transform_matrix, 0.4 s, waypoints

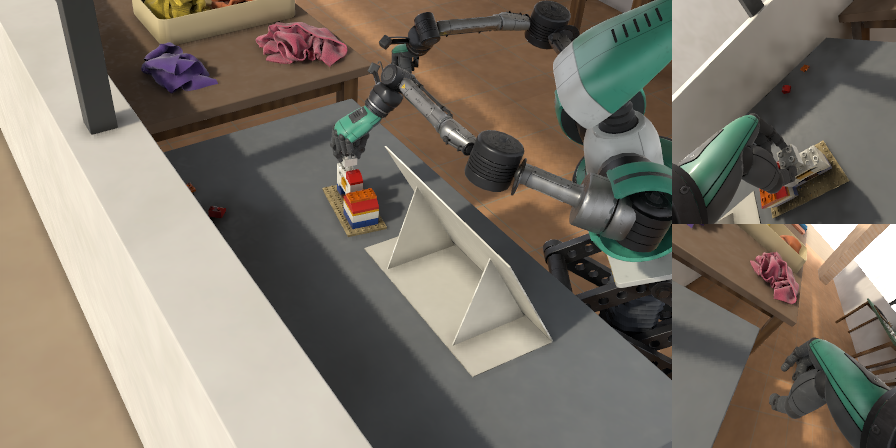R 545 -473 136, -1 0 -100, 38 -92 0, 24, tips 15 20 125, 16 74 125, 6 43 74, -10 40 66, -21 39 60. L 666 -125 130, 2 -4 -100, -92 -38 0, 15, tips 15 -26 124, 15 -66 125, 7 -45 63, -10 -42 56, -22 -41 51. Base. Camera 595 1436 1189, 5 -78 -63, -100 -7 0
right matrix: 0.923 0.384 -0.011 0.545 0.384 -0.923 0.000 -0.473 -0.011 -0.004 -1.000 0.136; gripper: 0.024; thumb: 0.015 0.020 0.125; index: 0.016 0.074 0.125; middle: 0.006 0.043 0.074; ring: -0.010 0.040 0.066; little: -0.021 0.039 0.060
left matrix: 0.380 -0.925 0.022 0.666 -0.924 -0.381 -0.042 -0.125 0.047 -0.004 -0.999 0.130; gripper: 0.015; thumb: 0.015 -0.026 0.124; index: 0.015 -0.066 0.125; middle: 0.007 -0.045 0.063; ring: -0.010 -0.042 0.056; little: -0.022 -0.041 0.051
base: 0.000 0.000 0.000

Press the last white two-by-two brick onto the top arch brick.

right matrix: 0.923 0.385 -0.013 0.545 0.385 -0.923 0.000 -0.473 -0.012 -0.005 -1.000 0.136; index: 0.016 0.073 0.125; ring: -0.010 0.040 0.065; little: -0.021 0.039 0.059
left matrix: 0.380 -0.925 0.022 0.663 -0.924 -0.381 -0.042 -0.121 0.047 -0.004 -0.999 0.119; gripper: 0.001; thumb: 0.017 -0.047 0.117; index: 0.018 -0.044 0.118; middle: 0.007 -0.044 0.063; little: -0.022 -0.042 0.052
